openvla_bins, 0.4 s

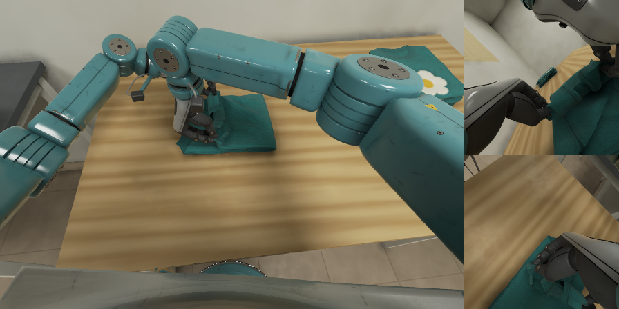R -47 -45 512, 63 38 68, -78 34 53, 0, tips 14 45 122, 21 54 125, 2 53 125. L -64 -176 588, 49 37 79, -86 38 35, 0, tips 19 -44 123, 22 -59 127, 6 -48 122. Base. Camera 1279, 0 -51 -86

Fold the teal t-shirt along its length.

125 132 135 129 134 124 0 128 128 128 128 128 128 128 128 128 126 132 135 129 134 125 0 128 128 128 128 128 128 128 128 128 128 128 128
